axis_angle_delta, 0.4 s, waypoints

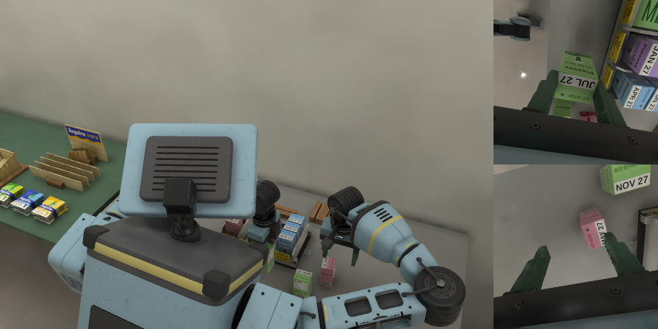R 424 -289 141, 0 -1 -100, -3 100 -1, 72. L 370 -81 134, 0 0 -100, 100 -6 0, 46. Base. Camera -403 -454 1104, 70 38 -61, 44 -90 -5

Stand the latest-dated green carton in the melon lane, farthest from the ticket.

right position: -6.0 6.9 -2.1; rotation: 0.08 0.14 0.99 2.9
left position: 3.8 2.6 6.9; rotation: 0.00 0.00 1.00 41.2; gripper: 4.3
base: 0.1 0.0 0.0
